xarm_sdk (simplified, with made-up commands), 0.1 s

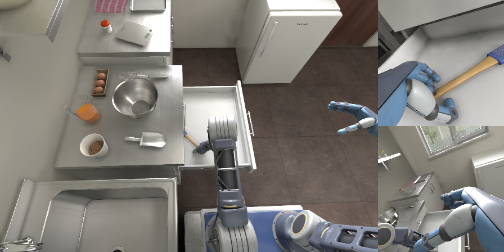R 527 -181 573, 14 93 -33, 98 -16 -6, 81, tips 13 -10 103, 18 89 104, 3 90 105, -11 90 102. L 648 210 -1, 34 29 -90, 66 -75 0, 24, tips 13 -14 91, 13 -65 91, 5 -37 62, -8 -34 56. Camera 264 295 1086, 43 -3 -90, -4 -100 2
right.set_servo_cartesian([526.9, -181.4, 573.0, -169.2, -70.3, 70.3])
right.set_gripper_position(850)
right.move_thumb(12.5, -10.3, 103.3)
right.move_index(17.8, 89.0, 104.3)
right.move_middle(3.3, 89.6, 105.3)
right.move_ring(-10.6, 89.9, 102.2)
left.set_servo_cartesian([647.7, 210.0, -0.9, 179.8, -26.5, 41.5])
left.set_gripper_position(258)
left.move_thumb(13.4, -13.8, 90.7)
left.move_index(13.3, -64.9, 91.4)
left.move_middle(5.1, -36.7, 62.2)
left.move_ring(-8.2, -34.1, 55.7)

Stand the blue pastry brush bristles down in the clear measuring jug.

right.set_servo_cartesian([526.8, -181.5, 573.0, -169.3, -70.4, 70.4])
left.set_servo_cartesian([647.5, 210.5, -2.4, 179.7, -26.5, 41.4])
left.set_gripper_position(208)
left.move_thumb(13.5, -16.8, 90.6)
left.move_index(13.2, -60.5, 91.8)
left.move_middle(4.5, -36.6, 62.0)
left.move_ring(-8.1, -34.0, 55.8)
